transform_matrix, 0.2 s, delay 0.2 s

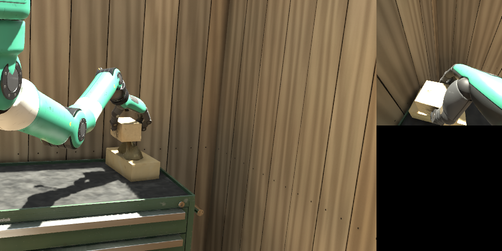R 997 174 181, 36 40 -84, 75 -66 0, 68, tips 20 15 153, 29 103 155, 5 104 155. Camera -607 -631 582, 92 33 -21, 35 -93 8
matrix: 0.558 0.750 0.356 0.997 0.634 -0.662 0.400 0.174 0.535 0.002 -0.845 0.181; gripper: 0.068; thumb: 0.020 0.015 0.153; index: 0.029 0.103 0.155; middle: 0.005 0.104 0.155

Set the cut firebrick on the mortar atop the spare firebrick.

matrix: 0.507 0.792 0.341 1.015 0.667 -0.611 0.426 0.160 0.546 0.011 -0.838 0.177; gripper: 0.053; thumb: 0.024 0.042 0.150; index: 0.029 0.085 0.153; middle: 0.006 0.095 0.153
